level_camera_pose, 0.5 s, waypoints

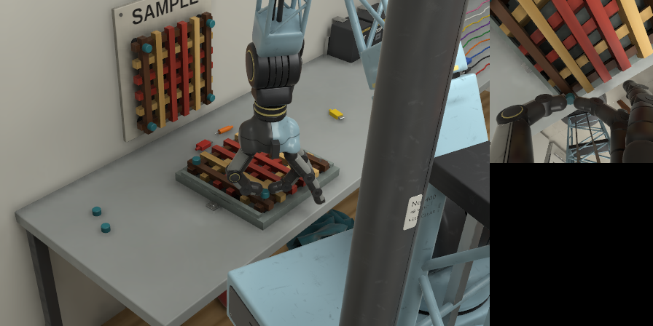R 61 774 1049, 0 100 0, 99 0 16, 10, tips 0 -19 158, 30 100 174, 0 14 160, -30 101 174. Camera 1676, 1 56 83, 100 -2 0
R515694512500600500599500516010t500500500i500500500m500500500r500500500

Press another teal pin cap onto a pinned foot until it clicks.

R515696512499600500599501516000t500503499m500495498
